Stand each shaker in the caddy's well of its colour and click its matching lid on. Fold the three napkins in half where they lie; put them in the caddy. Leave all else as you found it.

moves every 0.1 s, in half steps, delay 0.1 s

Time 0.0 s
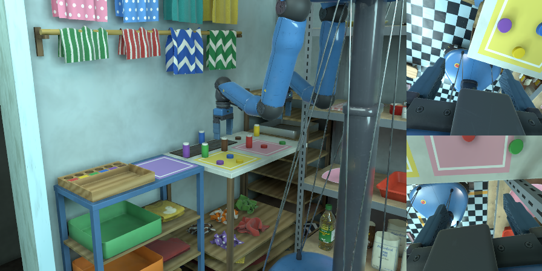C514 R608603748500600500558500581094e636567677 L523609672500600500558500581094e563564604

hold
R498500506502502501500 L498500504
R496502514502504501497 L496502509502502501497
R492506529504508502500 L494504519505504504500
R486510546507514505495 L492506529506506507495
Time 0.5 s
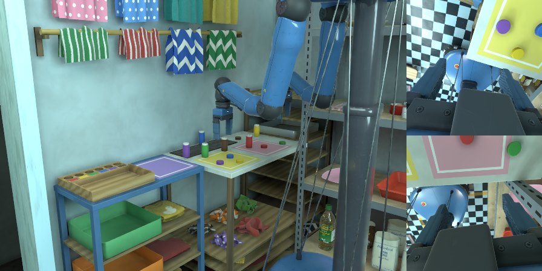C514 R607603750500600501560499580091e635567678 L522609674499600501559500581091e563564605

R481514564508520506500 L488508538506506507500
R477518579512524507496 L485510550509508508496
R474520589514526508500 L482512556510510511500
R475518592514528508496 L482512556510510511496
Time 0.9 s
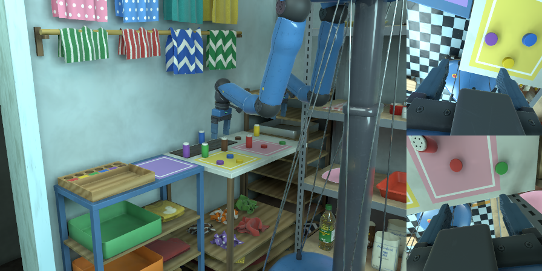C514 R602607766495599509572497569082e633566686 L519611683493600507564499577082e561562609

R475518592515528506500 L482512557510510511500
R474518591515528506496 L482512557510510511496
R474518591514528508500 L482510557512512512500
R475518594514528508495 L482510557513512510495
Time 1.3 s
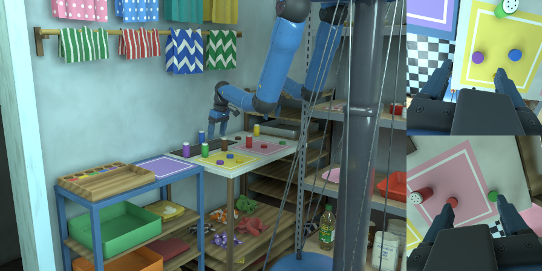C514 R596611786493598520586495551074e628562698 L515614696486598515570499572074e559560615

R475518594516528509500 L482512556511510509500
R474518591516528509496 L482512556510510511496
R474518589515528506500 L482512556510510511500
R476516590515526506500 L482510556510510511500
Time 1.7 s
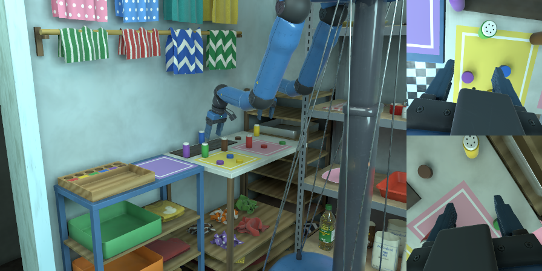C514 R591616807493595531595497531065e623556712 L511617709480595525576499565065e557557621

R478514582514524508500 L485508550511508509500
R482512566510520507497 L488506543509508508497
R488508547507514503507 L492504529507506505500
R493504527506510502500 L495502517505504504500
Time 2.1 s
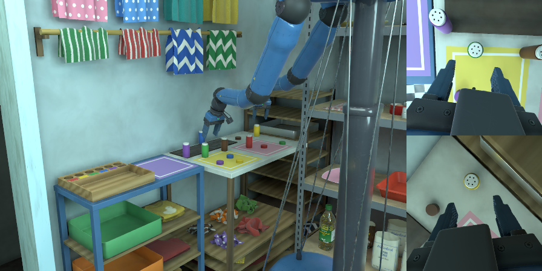C514 R586619823495592540599499515062e617545726 L508619720475591532580500560062e555553628

R496500514
L500498500
R500498500502500501500 L500498500
hold
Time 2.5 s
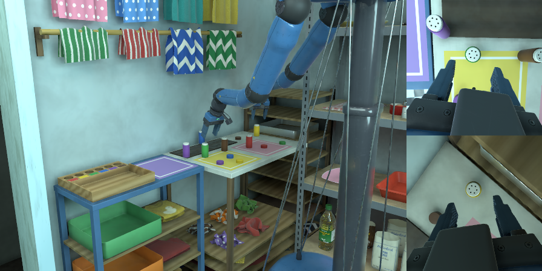C514 R586619826495591542599500512062e615541731 L507619721475591534580500559062e555552629

hold
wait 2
R500498500 L500498500
Re501508498 Le500506500
R500498500e502518494 Le501516498
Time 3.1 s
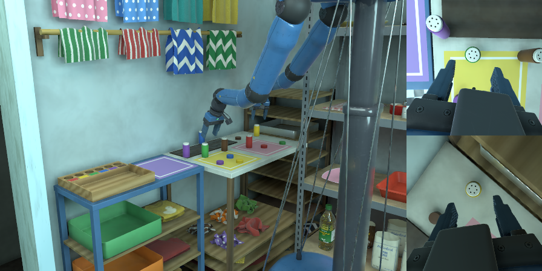C514 R586620826495591542599500512062e615541730 L507619721475591534580500559062e555552629

R500498500e503528493 L501498498e502524496
Re503534493 Le502528496
Re504538491 Le501532498
Re503542493 Le501536498
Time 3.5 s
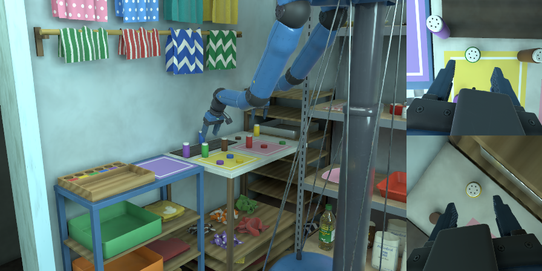C514 R585619826495591542599500512062e616547729 L507619721475591534580500560062e555556629

Re503544493 Le501538498
Re502544494 Le500540500
Re502544496 Le500540500
Re502544496 Le499540502
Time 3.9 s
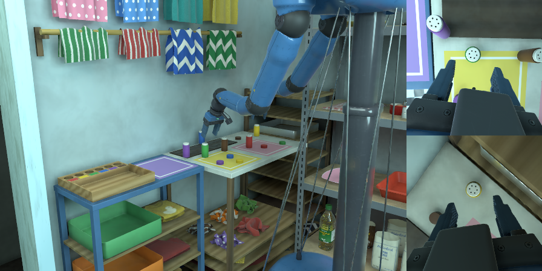C514 R585619826495591542599500512062e617556727 L507619721475591534580500559062e555565628

Re501542498 Le498538504
Re500540500 Le498536504
Re499538502 Le498536506
Re499534502 L500500500e498532506
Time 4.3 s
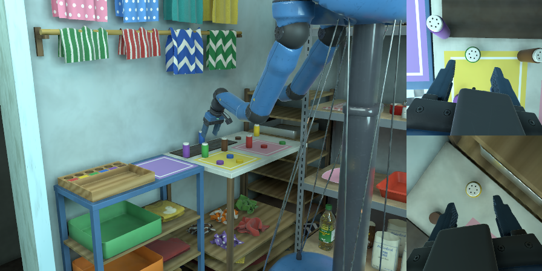C514 R585619826495591542599500512062e617566726 L507619721475591534580500559062e555574628

Re499528502 Le498528506
R500500500e499522502 L500500500e498522504
Re499518502 Le498516504
hold
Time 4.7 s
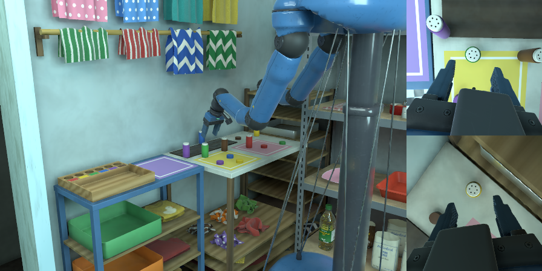C514 R585619826495591542599500512062e617573727 L507619721475591534580500559062e555580629

L500500500
hold
R503502499
hold
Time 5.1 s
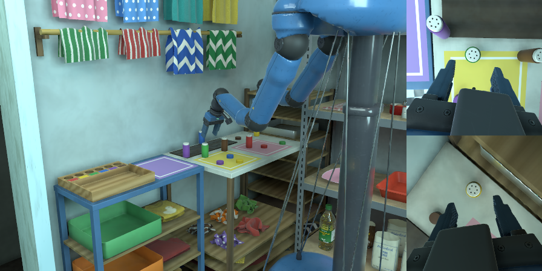C514 R585619826495591542599500512062e617574727 L507619721475591534580500559062e554581629

hold
hold
R499504502 L499506502
R498510506 L497512503
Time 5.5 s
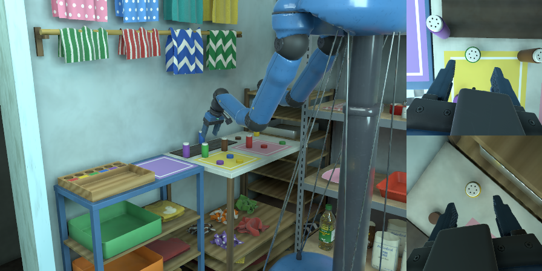C514 R586620826495591542599500512062e617574727 L507620721475591534580500559062e554581629

R498520510 L492520508
R497532516 L488530512
R497542523 L487544516
R497548527 L483550519
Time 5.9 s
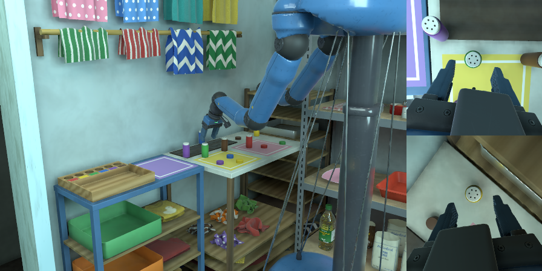C514 R585625829495591542599500512062e616572729 L505625723475591534580500559062e554580631

R496544524 L484544517
R496534520500500500500 L488534512
R497522512e493482521 L492522508
R499512506 L497512503
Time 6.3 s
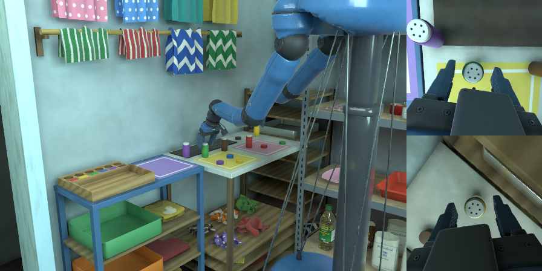C514 R584635834495591542599500511062e614564736 L502635727475591534580500559062e551577634

L497506501
hold
hold
R501500498500500500460 L501498498501500498460
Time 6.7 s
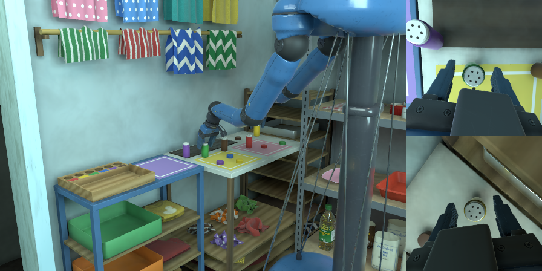C514 R584635835495591542599500511062e614563737 L502636727475591534580500559062e551577635

R501500498500500500460 L501498498501500498460
R500500500500500500460 L500500500500500500460
R500500500500500500460
R500498500500500500460 L502500501500500500460
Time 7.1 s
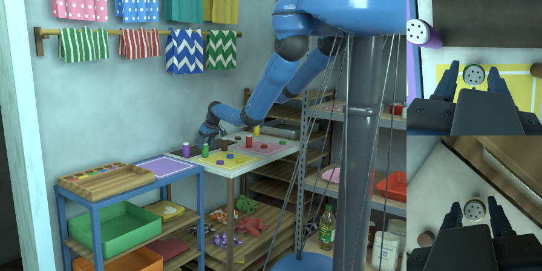C514 R584636835495591542599500511038e614563737 L502636727475591534580500560043e551577635

R500500500500500500465 L500498500500500500464
hold
hold
L500500500
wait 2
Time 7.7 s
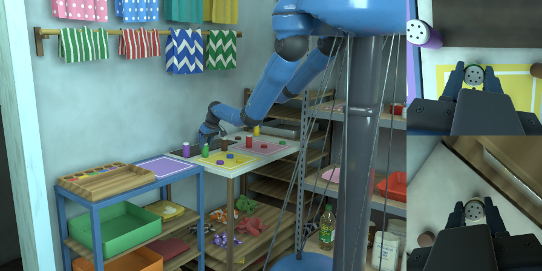C514 R584636835495591542599500511034e614563737 L502636727475591534580500560034e551577635

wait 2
R501490498 L501494498
R501478498 L501488498
R500462500 L500478500
R500444500 L500470500
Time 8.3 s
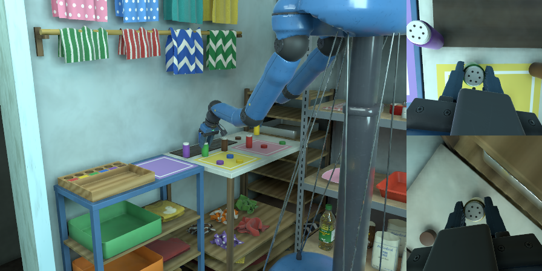C514 R584633835495591542599500511034e614565736 L502634727475591534580500560034e551577635

R500424500 L500458500
R498414495 L501450498
R493424475500496500500 L500446500
R487446455500492500500 L501446498
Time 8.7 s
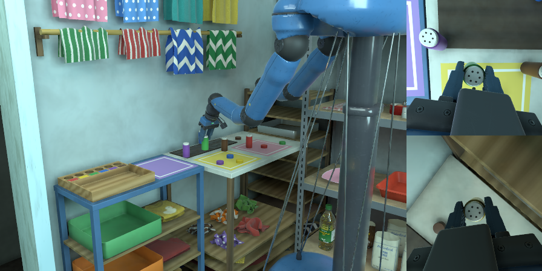C514 R584616834495591542599500512034e615567734 L502625727475591534580500559034e551577635

R482472442500482500500 L502446496
R479492432498472499500 L500452489
R476500420498468499500 L502462475500496500500
R471502411500466500500 L503474458500494500500
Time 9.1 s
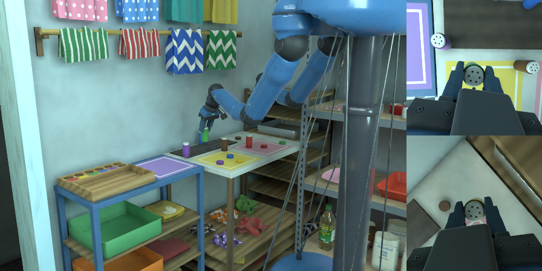C514 R580611820489591541596500528034e616575726 L502613725475591534580499560034e550577635

R471502407500468500500 L504486450500494500500
R470502404500468500500 L503496447500492500500
R471502402498466499500 L503500447497492501500
R471502402497466501500 L503502447498492499500
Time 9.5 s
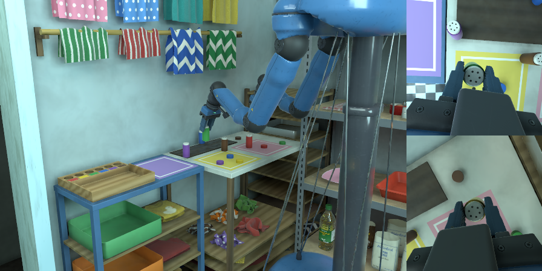C514 R573611799479591537586499550034e618585712 L503611714473591533577500564034e553582628

R470502404499468502500 L503502447500492500500
R470502404500468500500 L504500445500494500500
R472502405498468499500 L504500445500494500500
R472502405498468499500 L503500447500494500500
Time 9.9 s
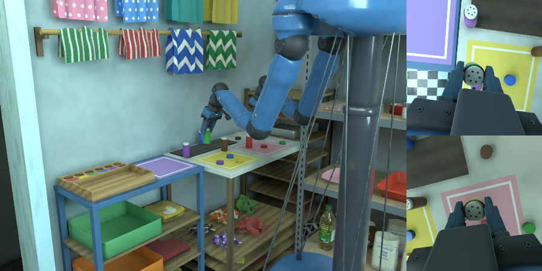C514 R567611778471591531571499570034e621591699 L504611702471591531573500568034e556587620

R471502402500466500500 L503500447498492499500
R471502400499466502500 L505500448498492499500
R471502400497466501500 L505502448499494502500
R472502403498468499500 L503502449499494502500
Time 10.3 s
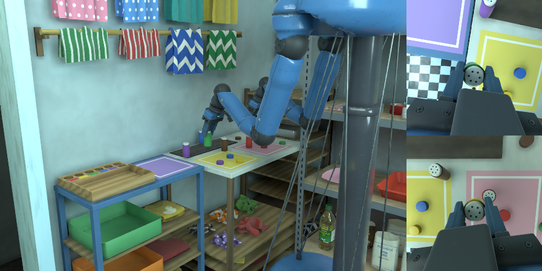C514 R561611756464591522552500586034e625594688 L505611690470591529569500572034e559591612

R472502405500468500500 L503500449500494500500
R473502406499468502500 L505500448500494500500
R474500404499468502500 L505500448500492500500
R473500401498466499500 L503500447500492500500
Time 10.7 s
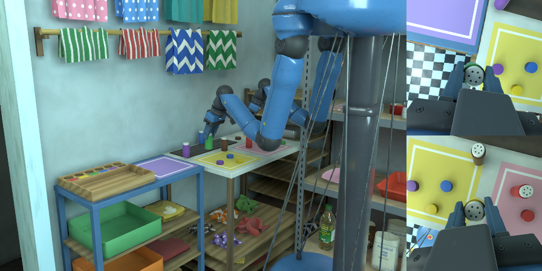C514 R555612735460591513529500596034e629596680 L505611679468591528566500575034e562594603

R473500401498466499500 L503500447500494500500
R472500403499468502500 L504502445498494499500
R474502404499470502500 L504502445498492499500
R476500409500470500500 L504500450500492500500
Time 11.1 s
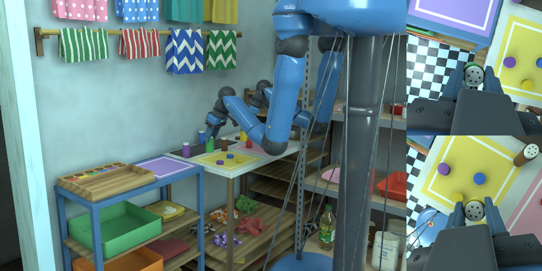C514 R549612713458591502505500600034e632597675 L506612667467591526562500579034e567596595

R479500423498472499500 L503500458
R482500440497478501500 L502500466499496502500
R487500459499486502500 L501500477
R493500475500492500500 L500500489500498500500
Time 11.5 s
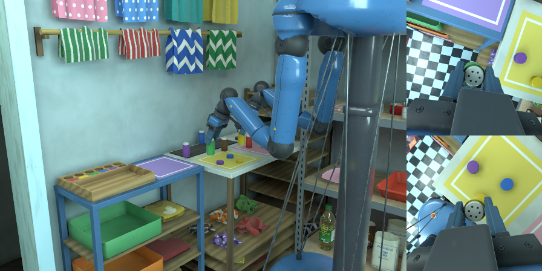C514 R545612697458591494486500599034e633597673 L507612658465590525558500581034e571597589

L502500496
hold
R500498500
hold
hold
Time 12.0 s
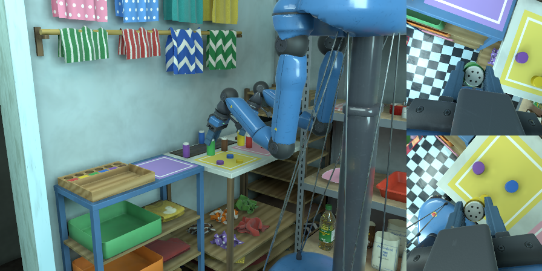C514 R544612695458591493484500599034e633597673 L507612657465591524558500581034e572597588

hold
B501502500
B502508499
B504516497
R497500497 B507525495
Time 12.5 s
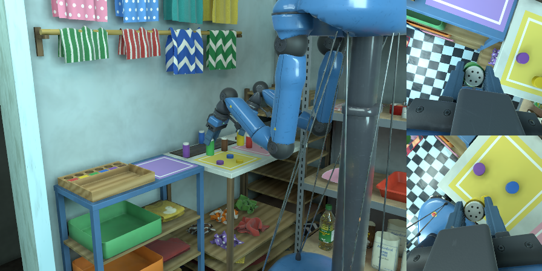C514 R543612694458590493484500599034e632597672 L506612656465591524558501581034e570597587

B510533495
B512541494
B514547492
B516552491
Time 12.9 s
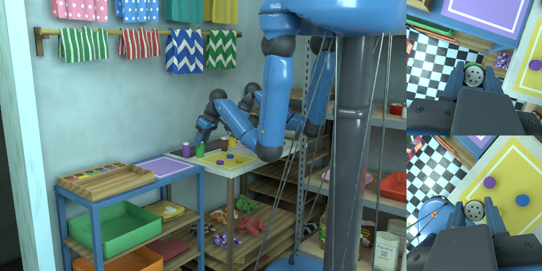C514 R531612685458591494486500599034e622597662 L493612648466591525560500580034e558597579

B517557490
B518561490
B518563489
B519565489
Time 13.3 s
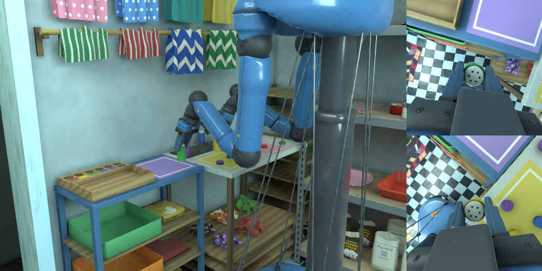C514 R512612672458591495489500599034e602597647 L473612635467591526562500578034e536597565

B519566489
B519564489
B518562489
B517559490
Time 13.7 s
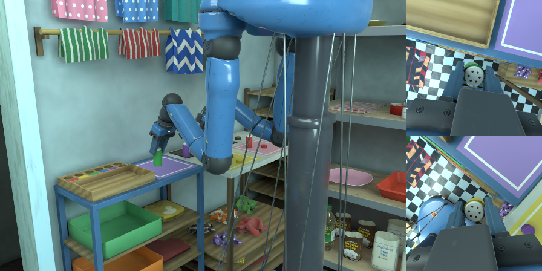C514 R489612657458591497493500600034e579597629 L449612622468591527565500576034e511597549

B516555491
B515550492
B513544493
B511537494
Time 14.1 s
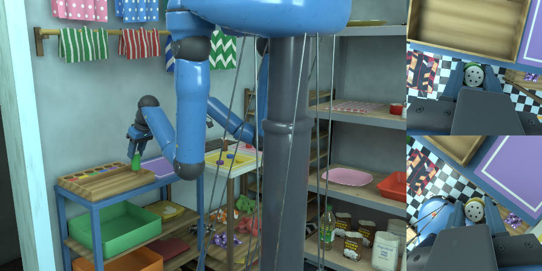C514 R471612645458591498495500600034e559597614 L430612611469591528567500574034e489597537

B508529495
B506521496
B504513498
hold
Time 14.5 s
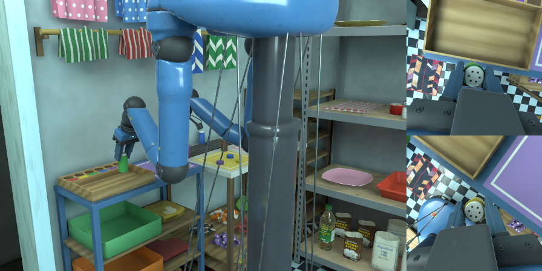C514 R461612640458591499497500600034e548597606 L420612606469591529568500573034e476597530

B506500500
B515499500
B523500500
B525500500
